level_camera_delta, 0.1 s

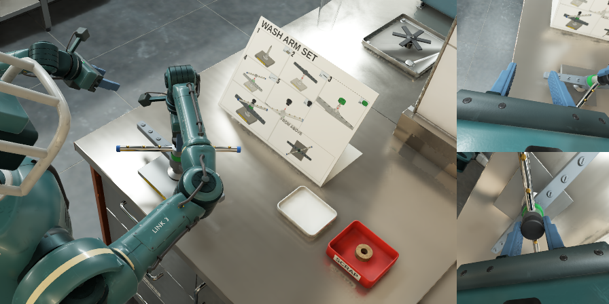R -46 1054 952, -1 100 0, -16 0 99, 34. L -240 977 1083, 55 69 48, 66 0 -75, 56. Base. Camera 1202, 6 75 66, 100 -7 0

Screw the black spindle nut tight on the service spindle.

R498500499500555501488 L500500500 B500500500
